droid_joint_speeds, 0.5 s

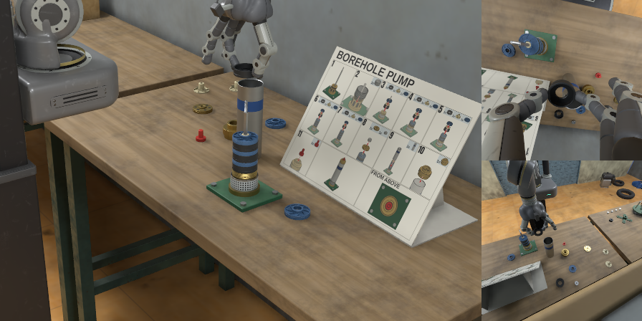R joints 20 13 10 125 -16 50 -118, 470 -77 250, 0 1 -100, -12 99 1, 47, tips 0 -37 176, 30 94 176, 0 34 178, -30 95 176. Torso joints 795. Base. Camera -523 -1358 806, 55 71 -44, 80 -60 2

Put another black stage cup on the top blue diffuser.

[0.35, -0.17, -0.17, 0.17, 0.07, -0.02, -0.56, 0.78, 0.000, 0.000, 0.000, 0.000, 0.000, 0.000, 0.000, 0.000, 0.000, 0.000, 0.000, 0.000, 0.000, 0.000, 0.000, 0.000]
